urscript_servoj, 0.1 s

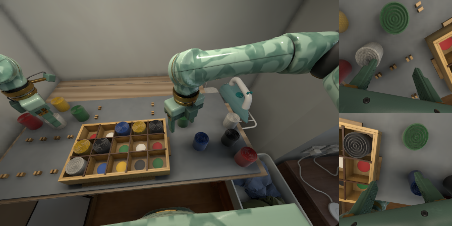R joints 105 27 -100 115 125 -98 92, 385 -73 132, 0 0 -100, 42 -91 0, 72. L joints 95 67 -93 93 123 -105 14, 471 417 109, -1 0 -100, -71 -71 1, 70. Torso joints 369. Base. Camera 132 -7 492, 64 -6 -76, -9 -100 0
servoj([1.8276, 0.4662, -1.7438, 2.0126, 2.1819, -1.7085, 1.6109]) # right
rq_move(88) # right
servoj([1.6601, 1.1741, -1.6296, 1.6314, 2.1511, -1.8328, 0.2491]) # left
rq_move(93) # left
set_torso([0.369])
set_base([0.000, 0.000, 0.0000])

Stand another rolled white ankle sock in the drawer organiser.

servoj([1.6721, 1.1154, -1.6534, 1.4292, 2.1560, -1.8213, 0.0999]) # left
rq_move(86) # left
set_base([0.000, 0.000, -0.0004])
